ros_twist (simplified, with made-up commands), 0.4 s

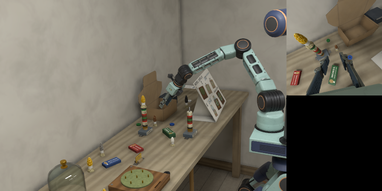R 664 -61 186, 58 -15 -80, -25 -97 1, 44. Base. Camera -195 1695 891, 47 -82 -31, -88 -48 -7

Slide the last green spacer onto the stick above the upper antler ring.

twist: {linear: {x: 0.000, y: 0.000, z: 0.000}, angular: {x: 0.00, y: 0.00, z: 0.00}}
gripper: {position: 0.044}
cmd_vel: {linear: {x: 0.060, y: -0.164}, angular: {z: 0.008}}
